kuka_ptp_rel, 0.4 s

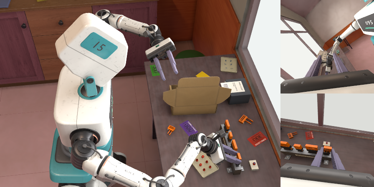R joints 79 28 -92 85 34 -57 -109, 694 -110 864, 75 7 -66, 9 -100 0, 32. L joints 85 85 -74 123 -12 42 -101, 393 130 1168, 21 -97 -8, -85 -15 -50, 50. Torso joints 313. Base. Camera 258 -986 2339, 1 65 -76, 100 -2 -1

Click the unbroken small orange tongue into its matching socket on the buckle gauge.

R: PTP_REL {A1 -0.92, A2 -0.64, A3 -1.07, A4 -1.36, A5 -0.89, A6 1.05, A7 0.63}
R: GRIP(20.9)
L: PTP_REL {A1 0.16, A2 -0.14, A3 0.08, A4 -0.17, A5 -0.12, A6 0.08, A7 0.35}
SET_torso({t1 -1.5})
